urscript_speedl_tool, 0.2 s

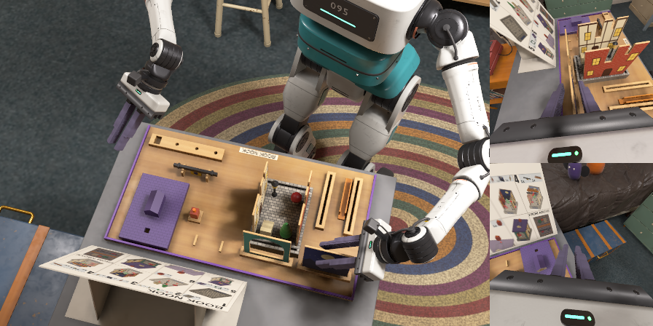R -344 1337 785, -53 67 -52, -69 0 72, 18. L 160 1415 516, -68 71 18, 25 0 97, 37. Base. Camera 1550, -2 88 48, 100 2 0

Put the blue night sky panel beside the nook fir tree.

speedl(in_tool([0.000, 0.000, 0.000, 0.00, 0.00, 0.00]), a=5) # right
rq_move(220) # right
speedl(in_tool([0.000, 0.000, 0.000, 0.00, 0.00, 0.00]), a=5) # left
rq_move(252) # left
set_base([0.000, 0.000, 0.00])
